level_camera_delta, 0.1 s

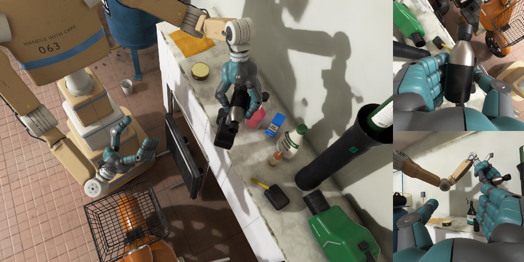R -163 1001 489, 60 -47 65, 75 5 -66, 103, tips 0 -66 180, 43 63 184, 14 63 184, -14 63 184, -43 63 184. L 203 886 549, 13 88 -46, -97 20 11, 45, tips 0 40 180, 43 -31 183, 14 -31 183, -14 -31 183, -43 -31 183. Camera 1243, 5 89 45, 100 -6 0

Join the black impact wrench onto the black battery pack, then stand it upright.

R499500500500500500501t500499501i500500500m500500500r500500500l500500500 L541521483503490496485t500477494i500509498m500510498r500510498l500509497
